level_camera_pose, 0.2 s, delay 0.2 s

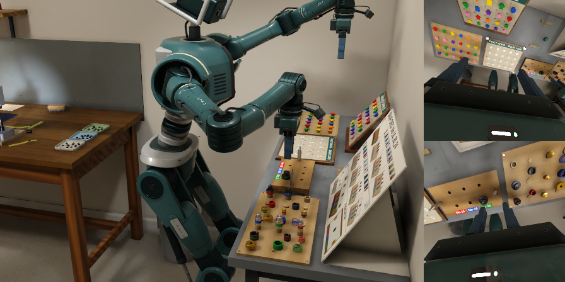R 223 537 1310, 0 100 0, -28 0 -96, 36. L 456 312 1694, 0 100 0, -26 0 -97, 110. Base. Camera 655, 0 36 93, 100 1 0
R556634577500600500472500404036 L614578673500600500474500403110 B500500500

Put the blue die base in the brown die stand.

R555644561500600500472500404036
